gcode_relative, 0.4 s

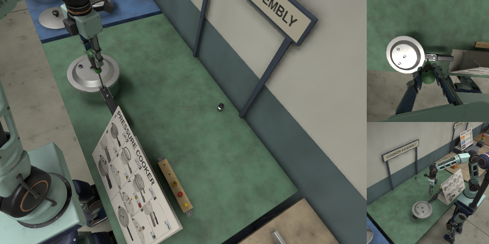R 321 349 1174, -1 0 -100, 33 -94 0, 30. Base. Camera 246 -271 1767, 32 39 -86, 86 -49 10

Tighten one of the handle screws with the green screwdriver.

G91 G1 X-0.2 Y1.6 Z0.1 A0.2 B-0.1 C49.3 S21.0
